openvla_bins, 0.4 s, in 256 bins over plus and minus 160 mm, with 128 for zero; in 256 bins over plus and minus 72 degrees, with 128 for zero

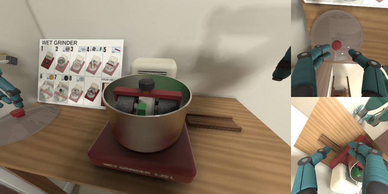R 229 -44 144, -1 85 53, -82 30 -49, 46, tips 0 -32 146, 12 31 146, -12 31 147. L -442 18 316, 0 85 53, 99 9 -14, 46, tips 0 32 146, 12 -31 147, -12 -31 147. Base. Head -2 32. Camera 276, 0 -85 -53

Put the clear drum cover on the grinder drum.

143 130 124 128 128 128 93 128 128 128 128 128 128 128 128 128 128 128 128 128 128 128 92 128 128 128 128 128 128 128 128 128 128 128 128 128 128
